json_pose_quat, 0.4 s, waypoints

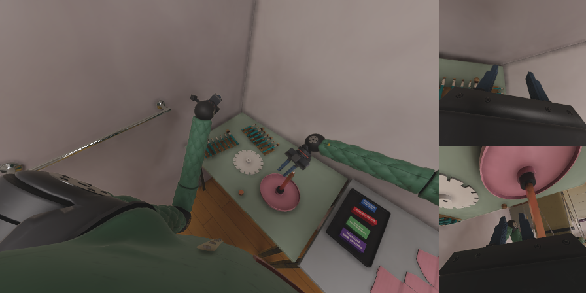R 615 -126 893, -61 46 -65, -60 -80 0, 26. L 776 321 1103, 91 18 -37, 41 -55 73, 60. Base. Camera 133 25 1564, 59 25 -77, 38 -92 -1
{"right": {"position": [0.615, -0.126, 0.893], "rotation": [0.133, -0.862, 0.285, 0.398], "gripper": 0.026}, "left": {"position": [0.776, 0.321, 1.103], "rotation": [0.195, 0.706, 0.434, 0.525], "gripper": 0.060}, "base": [0.000, 0.000, 0.000]}

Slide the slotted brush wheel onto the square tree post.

{"right": {"position": [0.663, -0.017, 0.879], "rotation": [0.041, -0.957, 0.180, 0.223], "gripper": 0.047}, "left": {"position": [0.777, 0.322, 1.102]}, "base": [0.000, 0.000, -0.001]}
